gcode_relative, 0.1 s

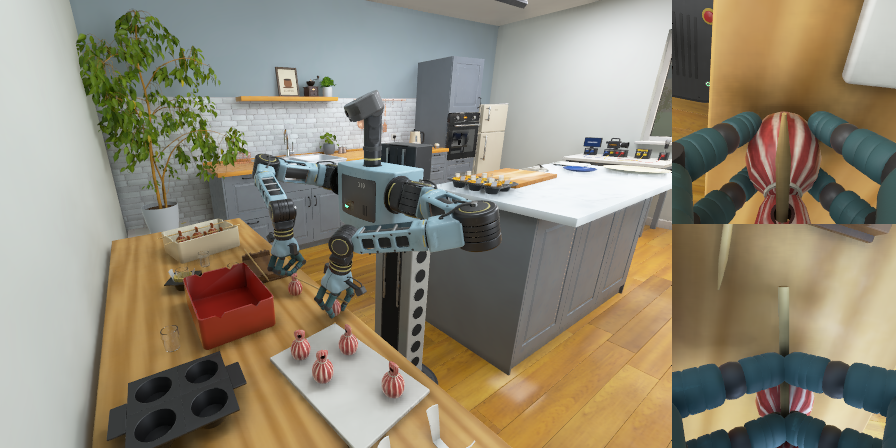R 406 12 51, 0 1 -100, -98 -22 0, 0, tips 19 -6 109, 19 6 109, -19 6 109, -19 -5 108. L 361 212 27, 4 -24 -97, 97 22 -1, 25, tips 19 21 130, 19 -20 130, -19 -20 130, -19 18 130. Base. Camera 773 888 540, -51 -80 -32, -84 54 -2

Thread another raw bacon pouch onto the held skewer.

T2 G91 G1 X4.3 Y-17.3 Z-0.4 A0.0 B0.0 C0.0 S10.5
